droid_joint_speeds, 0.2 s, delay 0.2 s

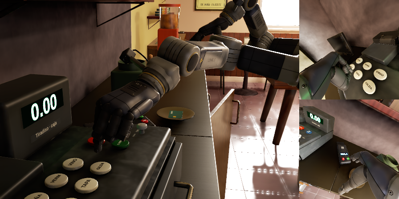R joints 13 97 -53 87 69 -94 57, 492 52 317, -4 26 -96, 96 29 4, 96, tips 15 -12 123, 21 106 124, 4 106 125, -13 107 122, -28 104 102. L joints 10 101 86 74 -83 -39 -5, 454 715 241, 24 32 -91, -7 -93 -35, 0, tips 21 -44 80, 17 -48 125, 6 -44 74, -10 -40 66, -22 -39 60. Torso joints 746. Camera 127 1112 489, 47 -83 -30, -87 -49 0

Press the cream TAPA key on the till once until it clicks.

[0.00, 0.00, 0.00, 0.00, 0.00, 0.00, 0.00, 0.00, 0.000, 0.000, 0.000, 0.000, 0.000, 0.000, 0.000, 0.000, 0.000, 0.000, 0.000, 0.000, 0.000, 0.000, 0.000, 0.12, -0.06, 0.06, -0.11, 0.29, 0.03, -0.38, 1.00, 0.000, 0.000, 0.000, 0.000, 0.000, 0.000, 0.000, 0.000, 0.000, 0.000, 0.000, 0.000, 0.000, 0.000, 0.000, 0.000]
